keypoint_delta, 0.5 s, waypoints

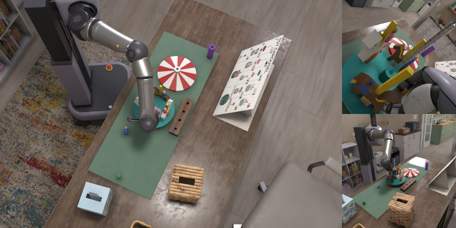R -31 1546 568, -10 99 3, 44 2 90, 10, tips 13 23 104, 13 52 106, 6 38 53, -8 36 47. Base. Camera 1671, 3 93 35, 100 -4 0

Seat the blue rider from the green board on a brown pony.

R493439503502502482526502506t499490500i499513500m500499503r500499504 B500500500
